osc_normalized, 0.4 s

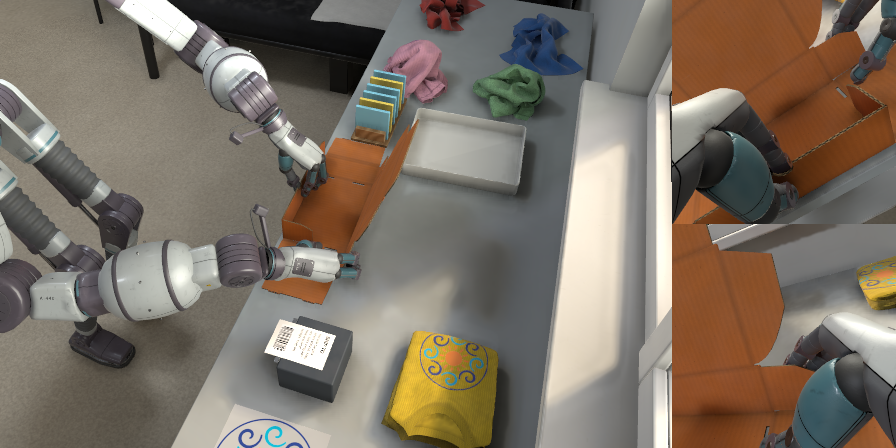R 796 -50 769, 7 76 -64, 99 -10 -1, 62, tips 21 17 153, 30 99 155, 6 99 155. L 667 109 775, 1 -1 -100, -100 1 -1, 0, tips 22 -45 152, 29 -62 154, 6 -64 152. Base. Camera 1067 -851 1830, -21 63 -75, 95 32 0

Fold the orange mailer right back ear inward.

[0.096, 0.187, -0.003, 0.116, -0.017, 0.003, -0.04, 0.000, 0.000, 0.000, 0.000, 0.000, 0.000, 0.000, 0.000, 0.000, 0.000, 0.000, 0.000, 0.000, 0.000, 0.000, 1.00, 0.000, 0.000, 0.000, 0.000, 0.000, 0.000, 0.000, 0.000, 0.000, 0.000, 0.000, 0.000]
